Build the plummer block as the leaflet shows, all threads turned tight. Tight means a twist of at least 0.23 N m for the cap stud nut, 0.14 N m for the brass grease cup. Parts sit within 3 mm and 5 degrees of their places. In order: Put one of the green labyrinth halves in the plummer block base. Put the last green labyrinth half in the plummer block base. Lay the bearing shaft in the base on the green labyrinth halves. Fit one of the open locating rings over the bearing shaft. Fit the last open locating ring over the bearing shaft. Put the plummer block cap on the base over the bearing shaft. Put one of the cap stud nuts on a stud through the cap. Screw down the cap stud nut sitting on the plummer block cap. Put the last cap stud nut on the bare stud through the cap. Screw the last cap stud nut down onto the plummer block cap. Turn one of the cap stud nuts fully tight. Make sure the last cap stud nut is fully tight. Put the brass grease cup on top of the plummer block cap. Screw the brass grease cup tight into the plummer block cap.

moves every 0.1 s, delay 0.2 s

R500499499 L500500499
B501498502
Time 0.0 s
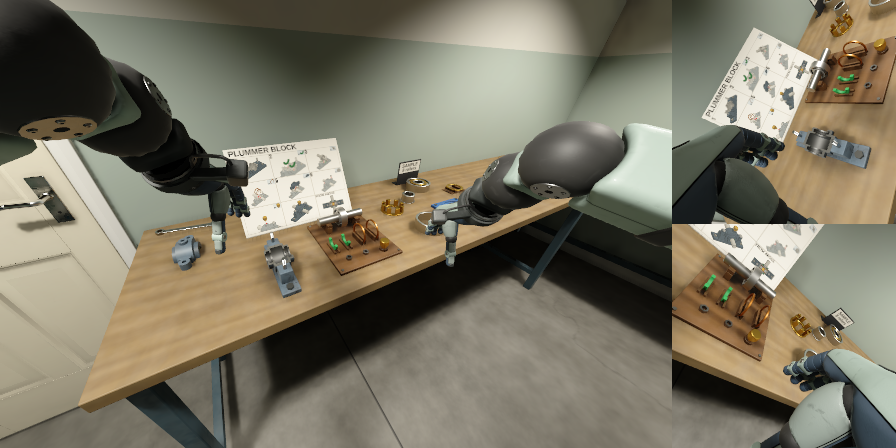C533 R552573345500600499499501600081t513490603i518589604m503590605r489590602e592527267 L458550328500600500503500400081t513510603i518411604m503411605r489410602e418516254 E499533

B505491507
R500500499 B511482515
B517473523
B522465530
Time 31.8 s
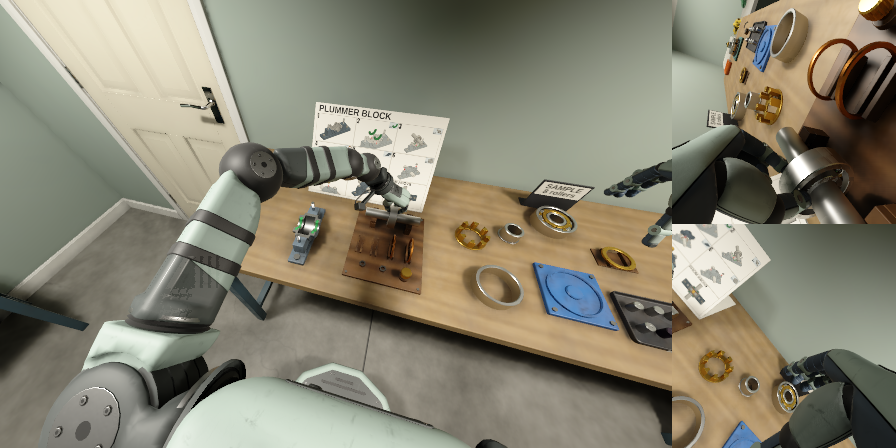C552 R610567308500600499525501597081t513490603i518589604m503590605r489590602e613534223 L543632369508596528403500525008t512476604i513447605m506463555r492466550e466558321 E514552

L499495499
L499491499m500499499r500499499
L499487499
L499480499
L498473498
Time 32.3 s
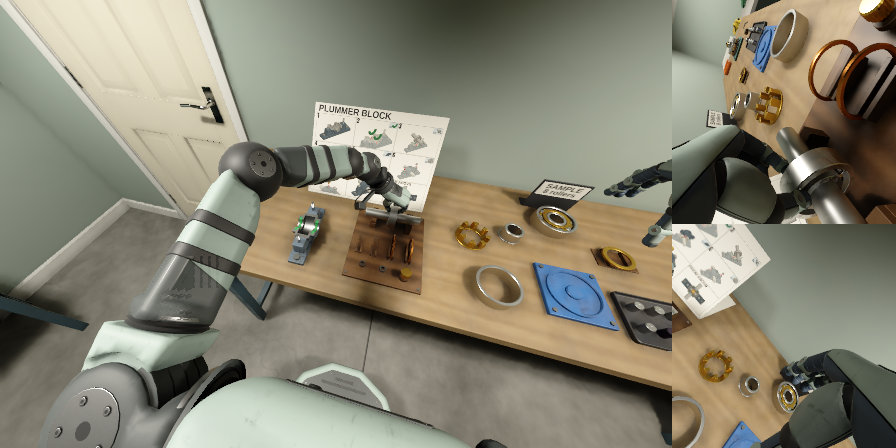C552 R610567308500600499525501597081t513490603i518589604m503590605r489590602e613534223 L543631369507596528403500526009t513476604i513447605m506463553r492465548e466558320 E514552

L494464496
L486461495
L475466495e476482499
L464479494e468486500
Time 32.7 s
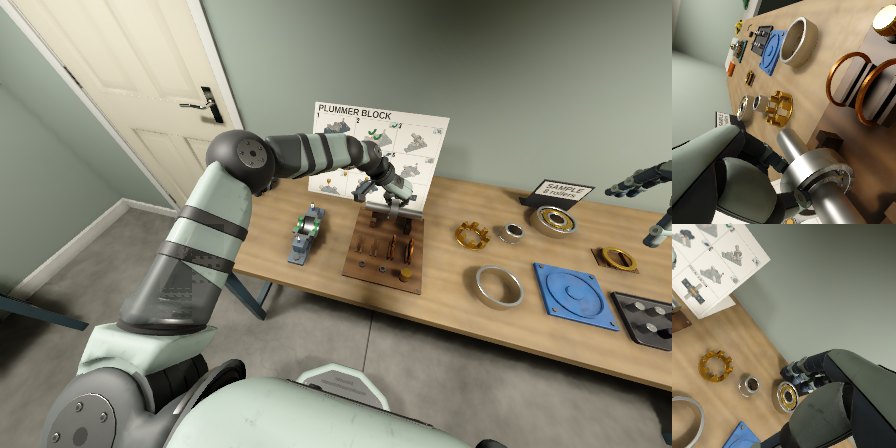C552 R609567308500600499525501597081t513490603i518589604m503590605r489590602e612534222 L542622369508596528403500526009t513476604i513447605m506462553r492465547e464553319 E514552

L457489494e465488499
L456493493e466489497
L457494492e468490495
L458494491
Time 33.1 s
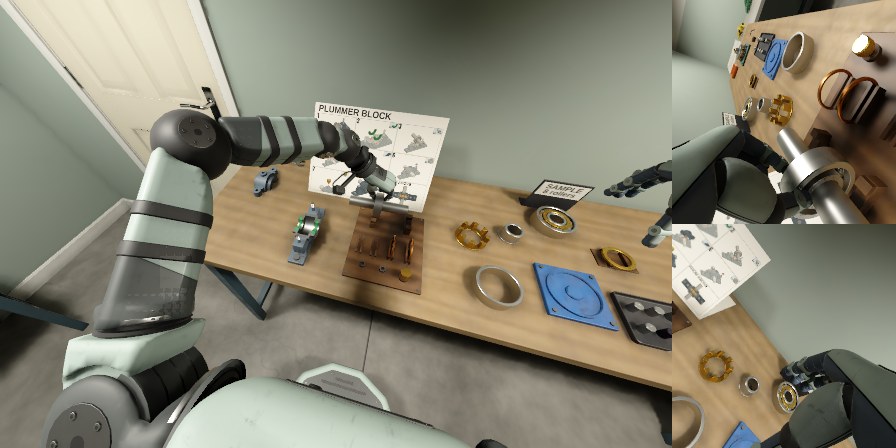C552 R609567308500600499524501597081t513490603i518589604m503590605r489590602e613534223 L527616367508596528403500525009t513476604i513447605m506462553r492465547e451545318 E514552

L458494492
L457495493
L456496493
L457495492
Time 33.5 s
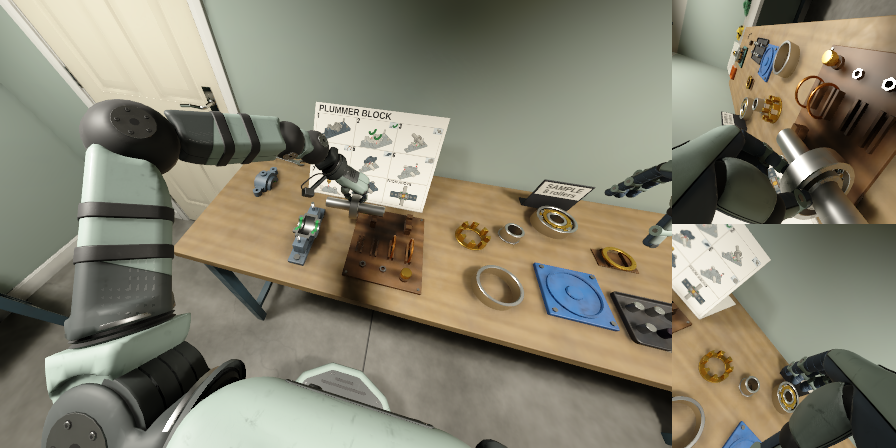C552 R610567308500600499525501597081t513490603i518589604m503590605r489590602e613534223 L510615364508596528403501525009t513476604i513447605m506462553r492465547e436541315 E514552

L457494492
L458495492
L458497492
L458498492e473504488
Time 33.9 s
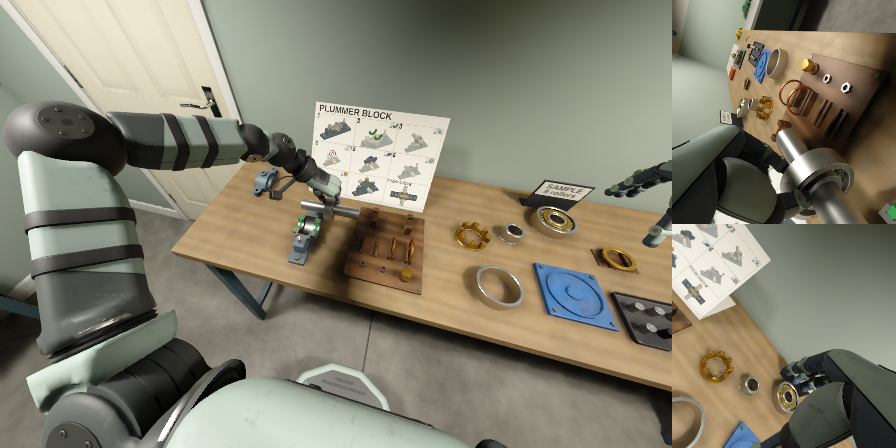C552 R610567308500600499524501597081t513490603i518589604m503590605r489590602e613534223 L492615362508596528403501525009t513476604i513447605m506462553r492465547e423539310 E514552

L465502494e479506491
L479507496
L491507497
hold
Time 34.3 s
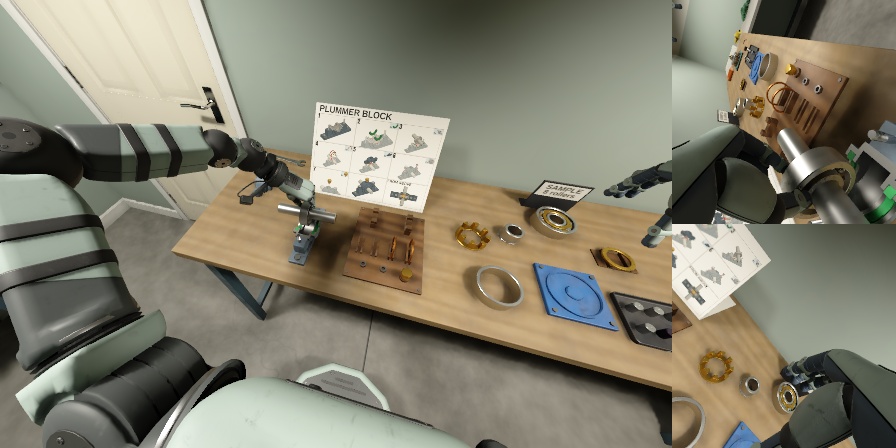C552 R610567308500600499524501597081t513490603i518589604m503590605r489590602e614535223 L478617360508596528403501525009t513476604i513447605m506462553r492465547e412541304 E514552

L501496497
hold
hold
hold
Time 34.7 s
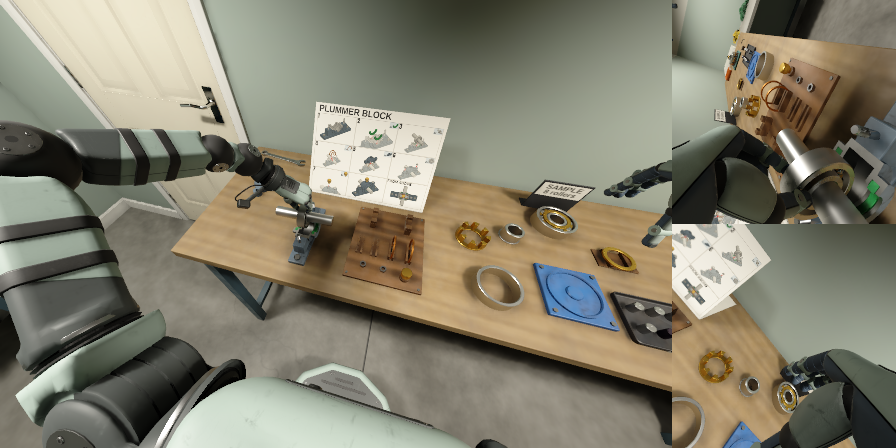C552 R610567308500600499525501597081t513490603i518589604m503590605r489590602e613534223 L475620359508596528403501525009t513476604i513447605m506462553r492465547e410542304 E514552

hold
L501495498
hold
L501494497
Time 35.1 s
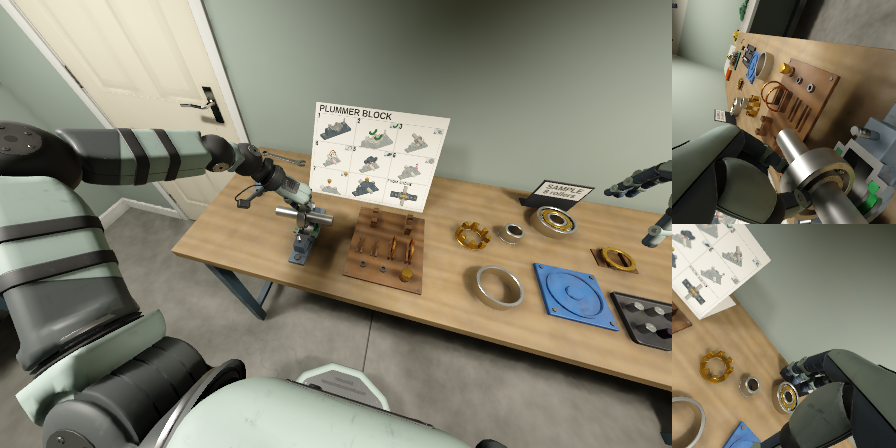C552 R610567308500600499525501597081t513490603i518589604m503590605r489590602e614534223 L475620360508596528403501525009t513476604i513447605m506462553r492465547e411542304 E514552

Lt502466483i507533481r500499499
hold
L500496498
L501500498501501500500
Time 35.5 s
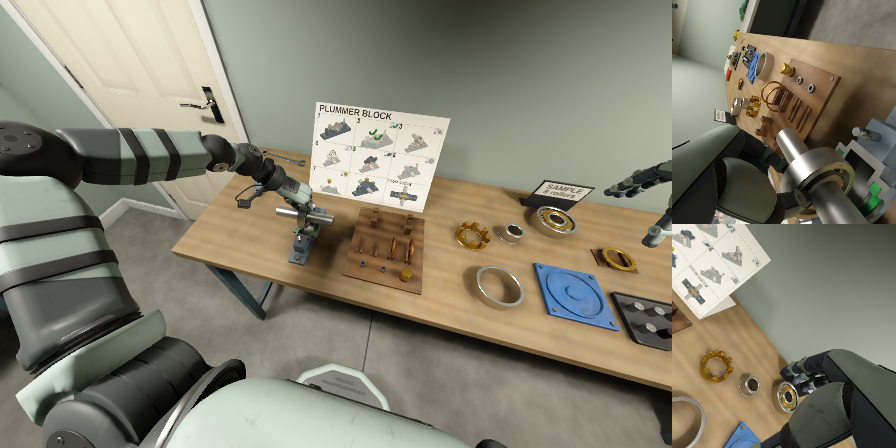C552 R610567308500600499525501597081t513490603i518589604m503590605r489590602e613534223 L476620359508596528403501525009t513476604i513447605m506462553r492464547e411541304 E514552

L502504498500502500500
L503510497
L502515497500502500500
L501514498
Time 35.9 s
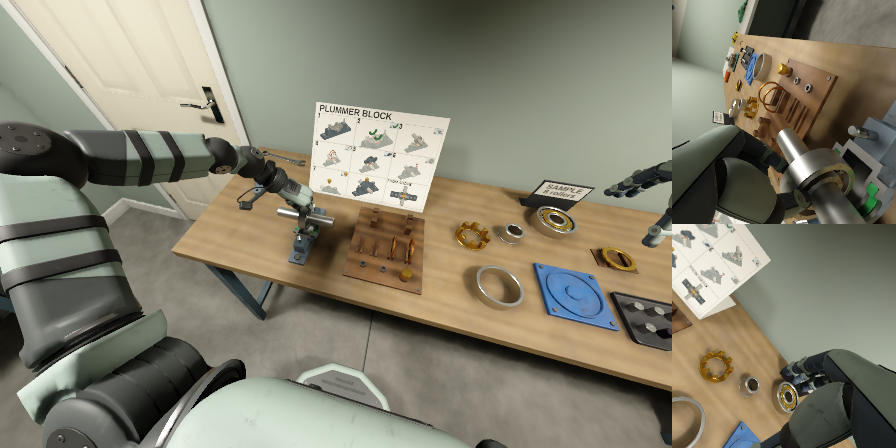C552 R610567308500600499525501597081t513490603i518589604m503590605r489590602e613534223 L476623359508596527404501527009t513476604i513447605m506462553r492464547e411542305 E514552

L500510498
L500505498
L500506498t501474489i505527487
Lt500490497i501510497
